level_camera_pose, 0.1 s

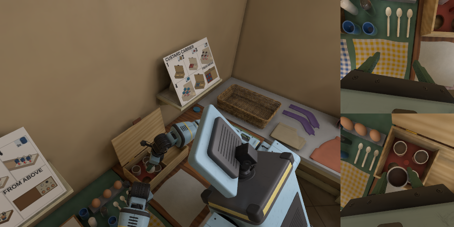R -115 988 722, -38 92 4, 11 0 99, 52. L -145 992 485, -13 98 17, 79 0 62, 91. Base. Camera 1141, 0 65 76, 100 0 0
R471747431462592504511500599052 L464748371487598517579500562091 B500500500

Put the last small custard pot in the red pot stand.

R468750427462592505510499599046
